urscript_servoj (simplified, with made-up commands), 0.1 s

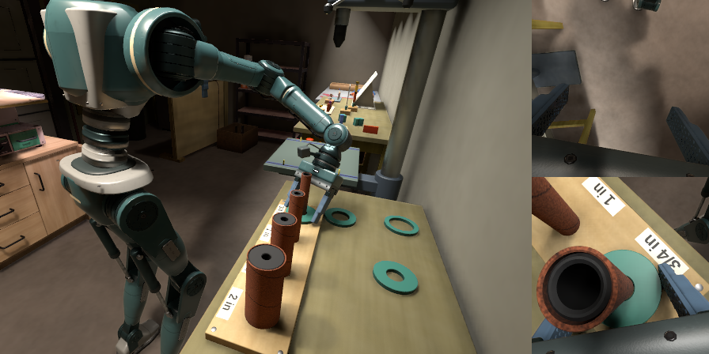R joints 81 3 114 98 68 70 99, 191 -512 31, -53 11 -84, 20 98 0, 82. L joints 97 27 -83 120 -80 96 -86, 334 54 241, 0 0 -100, 0 100 0, 110. Torso joints 464. Base. Camera -367 -781 408, 74 52 -43, 59 -80 6
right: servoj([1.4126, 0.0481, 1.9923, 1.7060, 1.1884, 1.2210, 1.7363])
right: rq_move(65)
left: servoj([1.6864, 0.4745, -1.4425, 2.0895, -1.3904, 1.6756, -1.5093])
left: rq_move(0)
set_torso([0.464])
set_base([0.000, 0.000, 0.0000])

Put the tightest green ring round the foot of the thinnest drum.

right: rq_move(30)
set_base([0.000, 0.000, -0.0001])
